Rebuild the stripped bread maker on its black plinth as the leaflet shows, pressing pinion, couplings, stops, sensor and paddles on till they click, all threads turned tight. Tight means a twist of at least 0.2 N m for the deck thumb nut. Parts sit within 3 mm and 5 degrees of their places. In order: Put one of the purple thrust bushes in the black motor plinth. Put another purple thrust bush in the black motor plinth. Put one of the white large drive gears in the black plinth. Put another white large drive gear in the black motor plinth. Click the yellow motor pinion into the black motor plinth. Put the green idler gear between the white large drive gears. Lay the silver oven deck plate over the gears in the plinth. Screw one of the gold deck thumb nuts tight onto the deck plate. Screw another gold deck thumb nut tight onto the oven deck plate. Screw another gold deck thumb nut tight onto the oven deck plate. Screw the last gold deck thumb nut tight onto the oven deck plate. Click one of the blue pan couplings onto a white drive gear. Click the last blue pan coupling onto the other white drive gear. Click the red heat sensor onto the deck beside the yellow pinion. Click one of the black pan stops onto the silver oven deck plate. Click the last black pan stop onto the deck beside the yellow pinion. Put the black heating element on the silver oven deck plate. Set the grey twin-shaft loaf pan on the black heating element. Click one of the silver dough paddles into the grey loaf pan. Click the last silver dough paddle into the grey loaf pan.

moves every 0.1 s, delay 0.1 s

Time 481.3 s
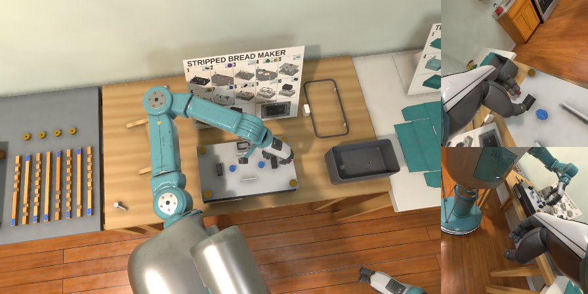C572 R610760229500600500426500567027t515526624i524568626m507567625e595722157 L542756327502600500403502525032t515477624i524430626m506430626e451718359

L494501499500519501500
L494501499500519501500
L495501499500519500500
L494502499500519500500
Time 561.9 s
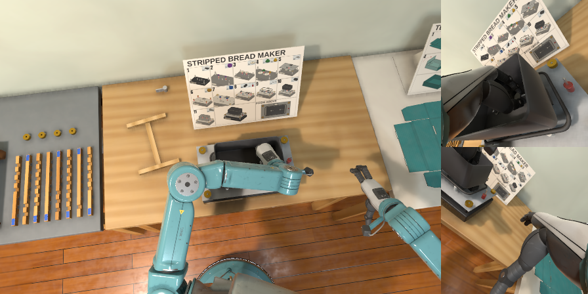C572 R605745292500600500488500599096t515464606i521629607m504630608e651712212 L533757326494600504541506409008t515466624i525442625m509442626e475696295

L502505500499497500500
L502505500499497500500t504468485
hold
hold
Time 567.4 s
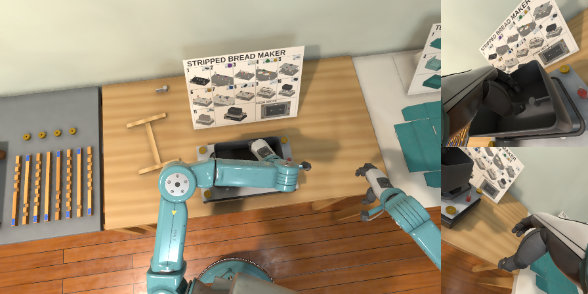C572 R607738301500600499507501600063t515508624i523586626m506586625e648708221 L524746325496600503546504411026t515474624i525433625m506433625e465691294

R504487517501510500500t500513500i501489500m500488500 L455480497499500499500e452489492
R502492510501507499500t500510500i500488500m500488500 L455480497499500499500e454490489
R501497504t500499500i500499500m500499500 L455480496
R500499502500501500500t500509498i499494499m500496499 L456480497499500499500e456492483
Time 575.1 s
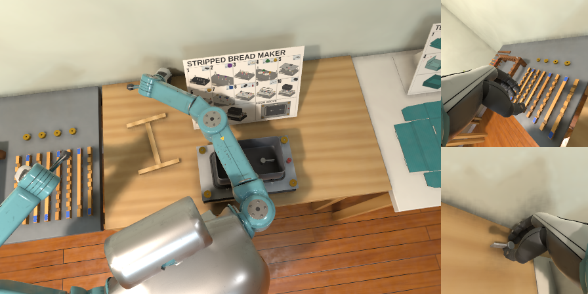C572 R440788413499600500529500596020t515529624i524564625m506564625e492730347 L366730302500600500596500472026t515474624i525433625m506433625e355686231

Rt500503500i500495500m500496500
Rt500503500i500495500m500496500
Rt500499500i500499500m500495500
Rm500495500
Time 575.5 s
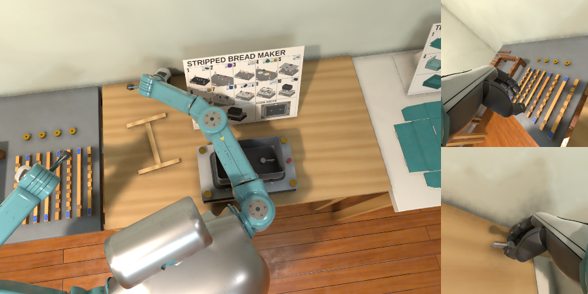C572 R439788413499600500529500596013t515531624i524559626m506559625e492730347 L366730302500600500596500472026t515474624i525433625m506433625e355686231

Rt500501500i500498499m501500500
Rt501512497i499493498m500498498
Rt502520494i498490497m500494497
Rt501517495i498492497m499494497
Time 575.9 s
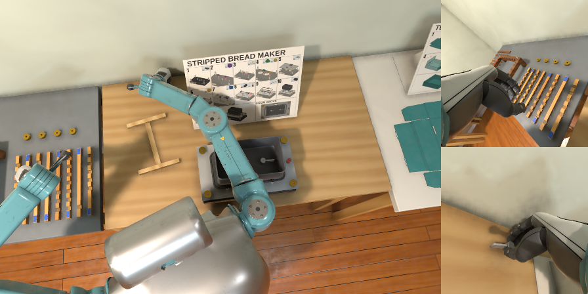C572 R440788413499600500529500596011t515532624i524557625m507558625e492730347 L366730302500600500596500472026t515474624i525433625m506433625e355686231

R500499500t502517494i498490496m499493496
R500492500
R500481500m500493497
R500467500e504480502
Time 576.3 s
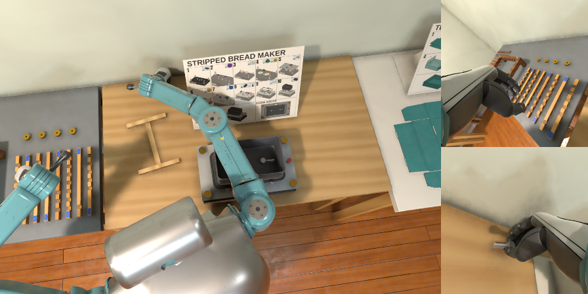C572 R439786413499600500529500596009t515533624i524557625m506557624e493728347 L366730302500600500596500472026t515474624i525433625m506433625e355686231

R500456500e503474502
R500448499500499500500
R501447498500498500500
R505451495500493500500
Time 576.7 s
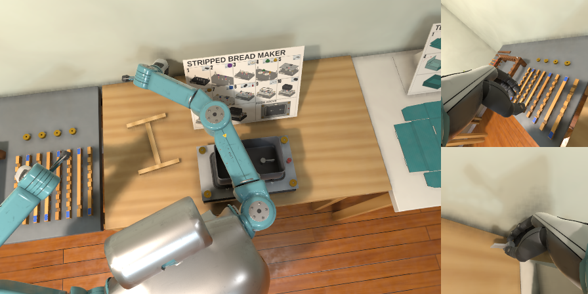C572 R439767413499600500528500596009t515533624i524557625m506557625e495717348 L366730302500600500596500472026t515474624i525433625m506433625e355686231

R509460490499487499500t502518494i498489496
R511474487499483499500t502519493m499492496
R512486486500481500500t503522492i497488495m499491495e539491508
R512492485500481500500t503523491i497487495m499490495e539494506
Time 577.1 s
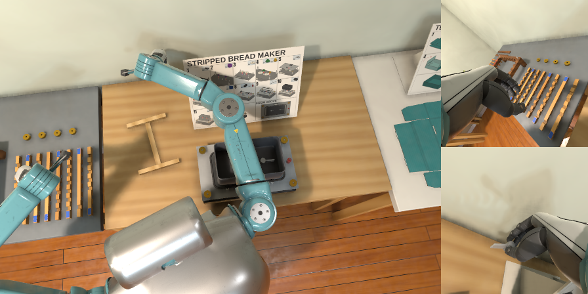C572 R443753409500600500509500600009t515533624i525557625m506557624e509711351 L366730302500600500596500472026t515474624i525433625m506433625e355685231

R513494484499481500500t503524491i497486495e536496504
R512494485499481500500m500490496
R512493485499481500500
R512494485499481500500
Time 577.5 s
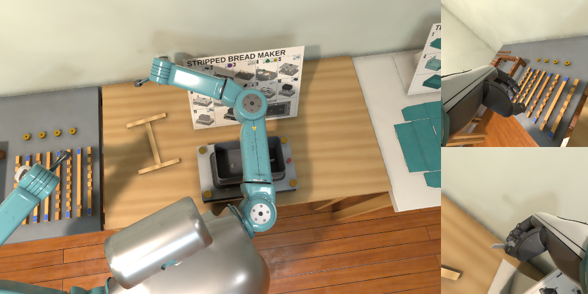C572 R448750402500600500481500598008t515534624i525557626m506557625e523710352 L366730302500600500596500472026t515474624i525433625m506433625e355685231

R512494485499481500500
R513494485500481500500
R513493485500481500500
R512493485499481500500t504523491i496486494
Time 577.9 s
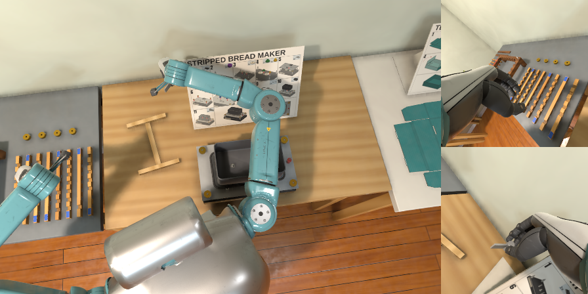C572 R453747396500600501454499589008t515534624i525557626m506557625e535711351 L366730302500600500596500472026t515474624i525433625m506433625e355685231

R512494485499481500500
R512494485499481500500
R512494485499481500500
R512493486500481500500
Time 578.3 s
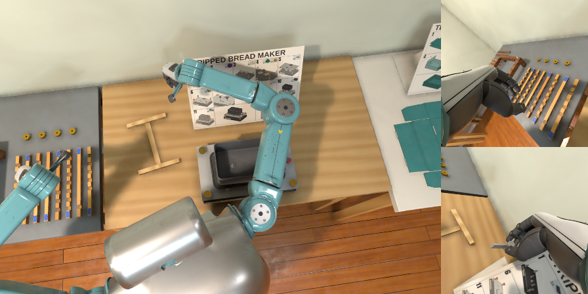C572 R459744389500600500431500573008t515534624i525556626m506557625e544712349 L366730302500600500596500472026t515474624i525433625m506433625e355685231

R512493485500481500500e518499494
R512493485499481500500
R513493485499481500500i495485494
R513493484499481500500
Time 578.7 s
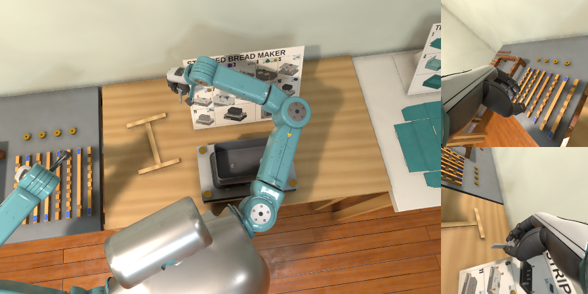C572 R464741383500600500414500551008t515534624i525556626m506557625e551713347 L366730302500600500596500472026t515474624i525433625m506433625e355686231

R514494482500481500500
R515494480500480500500
R517494478499481500500
R518493477499481499500
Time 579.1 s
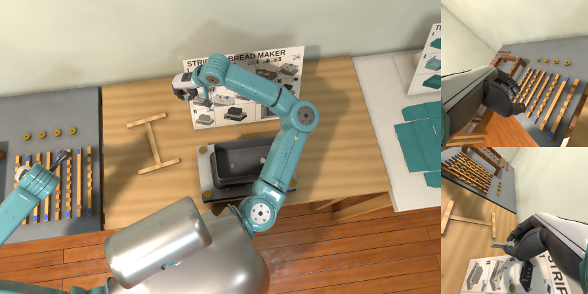C572 R470739375500600500403499524008t516534624i523557626m506557625e557714344 L366730302500600500596500472026t515474624i525433625m506433625e355686231

R518493476500481500500
R518493476500481500500
R518494476499481499500
R518494476499481499500
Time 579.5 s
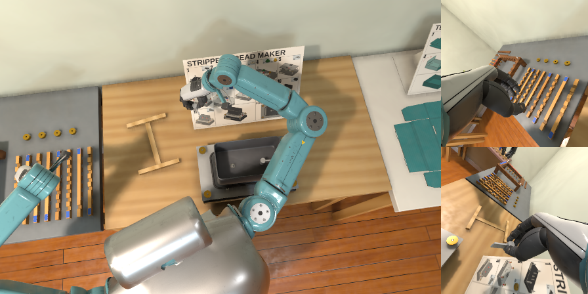C572 R477736365499600501400499497008t516534624i523557626m506557625e562715342 L366730302500600500596500472026t515474624i525433625m506433625e355686231

R518494476499481500500e509498494
R518493476500481500500e508496494
R518493475500480500500
R518493475499480499500
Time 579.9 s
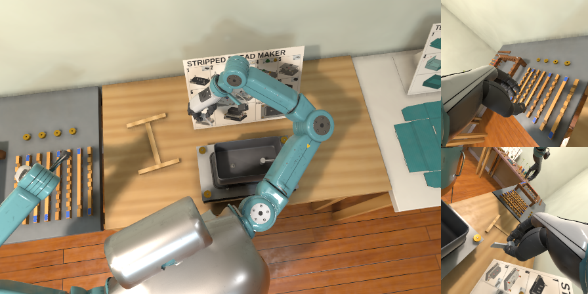C572 R485733354500600501405500469008t516534624i523557626m506557625e566715339 L366730302500600500596500472026t515474624i525433625m506433625e355685231

R518494476499481499500
R518494476499481500500
R518493476499481500500
R518493476500481499500
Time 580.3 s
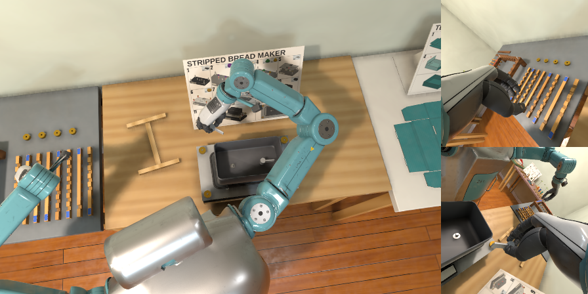C572 R492730344499600500418499443008t516534624i523557626m506557625e569715337 L366730302500600500596500472026t515474624i525433625m506433625e355685231

R517494476500481499500
R518494476500481500500t502523491i497483493m500491496
R518494476499481500500
R518495476499481499500
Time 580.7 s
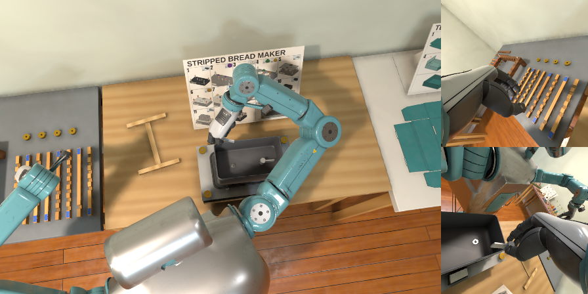C572 R500727333499600501437500423008t515534624i524557626m506557625e570715335 L366730302500600500596500472026t515474624i525433625m506433625e355685231

R517501476499481499500
R514519480500485500500
R511537486500489500500
R506547493
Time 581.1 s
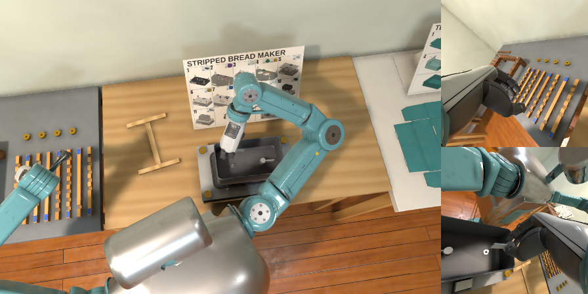C572 R506732324499600500457500410008t515534624i524557626m506557625e575717332 L366730302500600500596500472026t515474624i525433625m506433625e355685231

R502547498499498500500
R500538499
R500525500
R500512500
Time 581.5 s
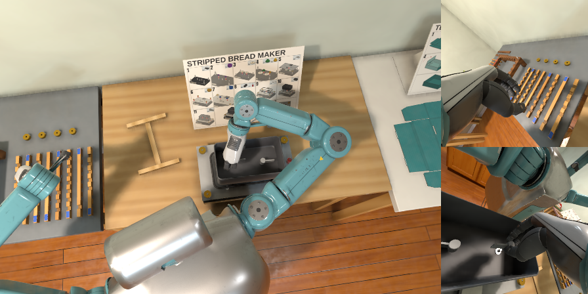C572 R507750323500600499460499408008t515534624i524557626m506557625e579720328 L366730302500600500596500472026t515474624i525433625m506433625e355685231

hold
hold
hold
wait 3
R499501501498502499500
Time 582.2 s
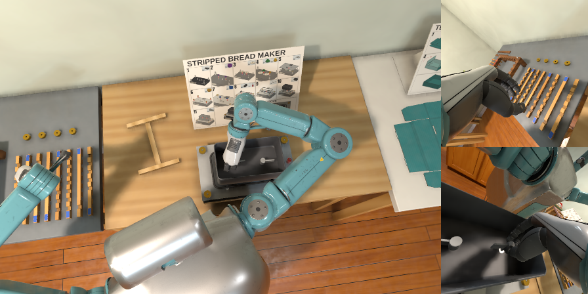C572 R507751323500600500460499408008t515534624i524557626m506557625e579721328 L366730302500600500596500472026t515474624i525433625m506433625e355685231

R498502501495505497500
R498504501494505496500
R498505500t503522491i496483492
R499505500
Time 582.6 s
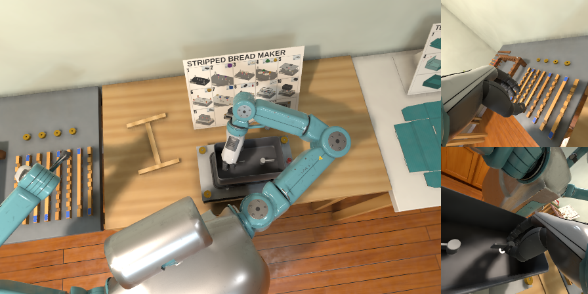C572 R507753323503600493455495411008t515534624i524557626m506557625e578721329 L366730302500600500596500472026t515474624i525433625m506433625e355685231

R500505500
R501506500
R500506500
R500506500
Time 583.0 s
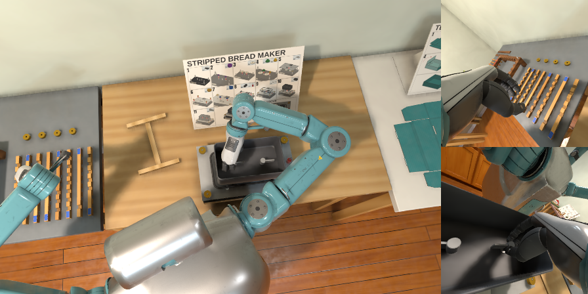C572 R507755323503600493455495411008t515533624i524556625m506557625e578722328 L366730302500600500596500472026t515474624i525433625m506433625e355685231

R500506500
R500504500
hold
hold
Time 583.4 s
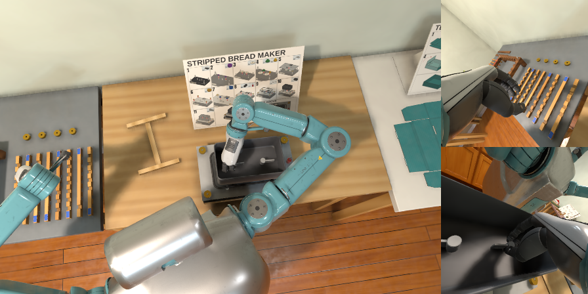C572 R507757323503600493455495411008t515533624i524556625m506557625e578722328 L366730302500600500596500472026t515474624i525433625m506433625e355685231

R500502501t505529487i496481490m500488494
R500503501t505531486i495480490
R500504501
R500505501
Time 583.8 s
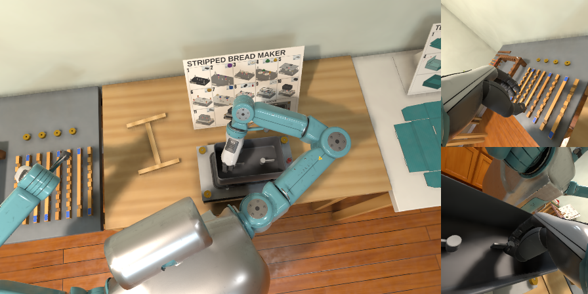C572 R507757323503600493455495411008t516534624i527556625m508557625e578722328 L366730302500600500596500472026t515474624i525433625m506433625e355685231

hold
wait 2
R501505500
R501507500
R501509500
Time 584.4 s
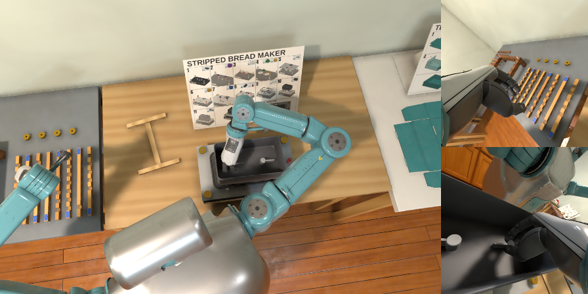C572 R507758323503600493455495411006t516535623i529553624m508557625e579722328 L366730302500600500596500472026t515474624i525433625m506433625e355685231

R501510501t504530486i491482490m498486493
R501512501t503531486i492488495m498485493
R500500500500500500500
Ri496483493
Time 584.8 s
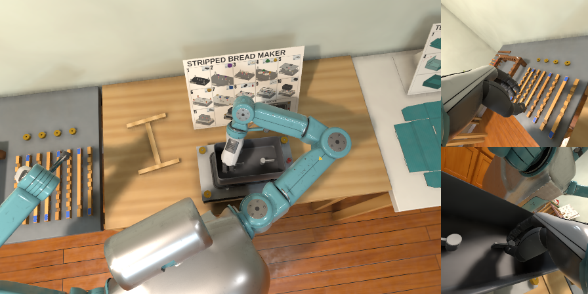C572 R507758323502600494455495411008t516535623i525557626m508558625e579722328 L366730302500600500596500472026t515474624i525433625m506433625e355685231

hold
Ri494482492m497484491
hold
hold
R502500500t501521492i495489496m497489495
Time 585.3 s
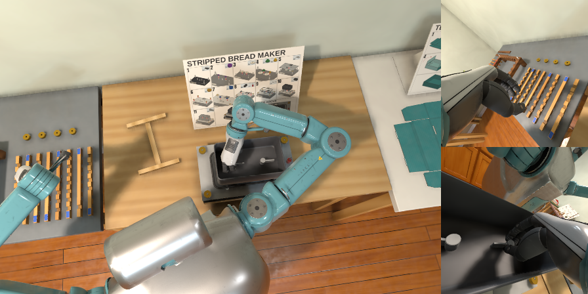C572 R506758323502600493455495411008t517534624i528556625m510558625e579722328 L366730302500600500596500472026t515474624i525433625m506433625e355685231

Rt500505498i499497499m499497499
Rt500499500i500501500m500501500
Rt500499500m501502500
Rt500498500i500502500m501502500
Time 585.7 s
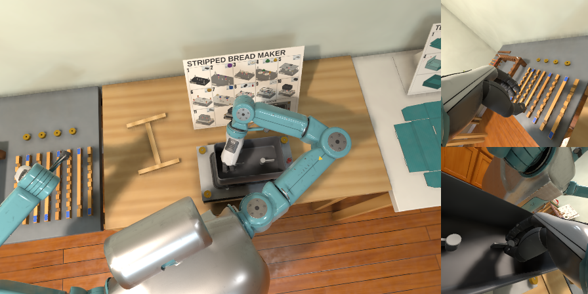C572 R507758323502600493455495411011t517532624i528558626m509559625e579722328 L366730302500600500596500472026t515474624i525433625m506433625e355685231

Rt500498500i500502500m501503500
Rt500494500i500509499m500506500
Rt499494500i499509499m499508499
Rt499496501i498507500m497506500
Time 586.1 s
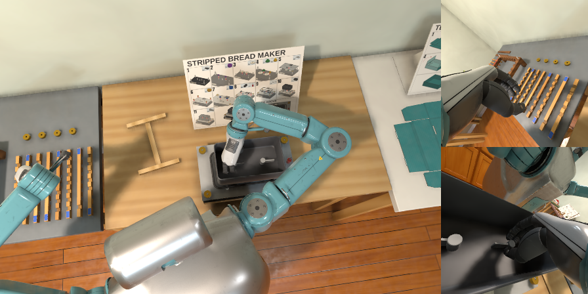C572 R507758323503600493455495411023t517527624i528565625m509566625e579722328 L366730302500600500596500472026t515474624i525433625m506433625e355685231

Rt499499500i497503500m497502500
Rt499500500
Ri498500500
Rm500499500
hold
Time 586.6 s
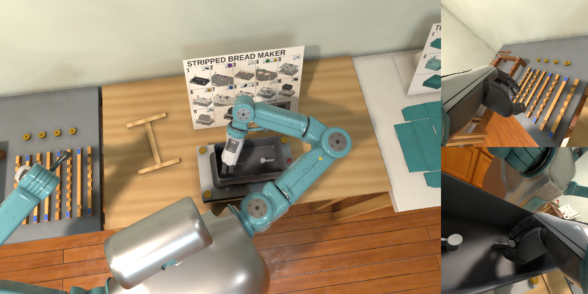C572 R507758323503600493455495411027t516526624i524568625m507568625e579722328 L366730302500600500596500472026t515474624i525433625m506433625e355685231

hold
R500494500
R500486499501500500500
R500475499502500500500
R500465500502500501500
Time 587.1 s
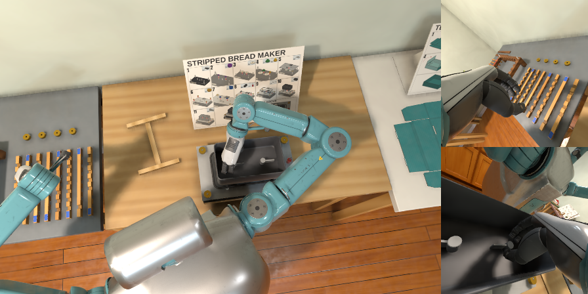C572 R507754323503600494455496411026t516526624i524568625m507567625e578721328 L366730302500600500596500472026t515474624i525433625m506433625e355685231

R500458500502500501500
R500455500
R500456500501500500500
R500461500502500500500
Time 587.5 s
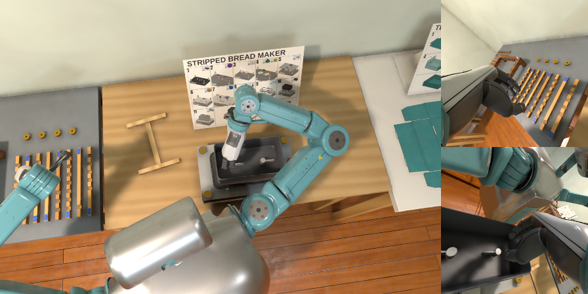C572 R507736323501600497455498411026t515526624i524568625m507567625e574718332 L366730302500600500596500472026t515474624i525433625m506433625e355685231

R500471499502500501500
R500481499
R500490500
hold
